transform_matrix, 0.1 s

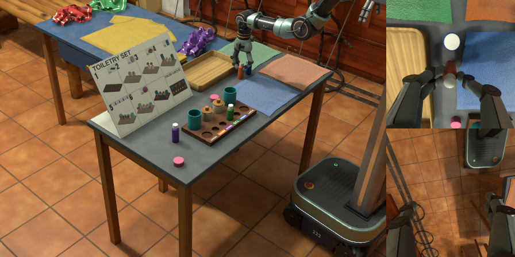R 294 -399 204, 0 0 -100, 0 100 0, 126, tips 0 -75 146, 12 74 147, -12 74 147. L 533 257 64, 0 0 -100, -100 -9 0, 20, tips 0 19 145, 12 -18 147, -12 -17 147. Base. Camera -703 1699 1117, 59 -54 -60, -67 -74 1
right matrix: -1.000 0.000 -0.002 0.294 0.000 1.000 0.002 -0.399 0.002 0.002 -1.000 0.204; gripper: 0.126; thumb: 0.000 -0.075 0.146; index: 0.012 0.074 0.147; middle: -0.012 0.074 0.147
left matrix: 0.089 -0.996 -0.001 0.533 -0.996 -0.089 0.000 0.257 0.000 0.001 -1.000 0.064; gripper: 0.020; thumb: 0.000 0.019 0.145; index: 0.012 -0.018 0.147; middle: -0.012 -0.017 0.147
base: 0.000 0.000 0.000

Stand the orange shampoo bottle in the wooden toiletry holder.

right matrix: -1.000 0.000 -0.002 0.294 0.000 1.000 0.001 -0.399 0.002 0.001 -1.000 0.204
left matrix: 0.089 -0.996 -0.001 0.533 -0.996 -0.089 -0.001 0.257 0.001 0.001 -1.000 0.067; gripper: 0.005; thumb: 0.000 0.013 0.143; index: 0.012 -0.011 0.145; middle: -0.012 -0.014 0.145
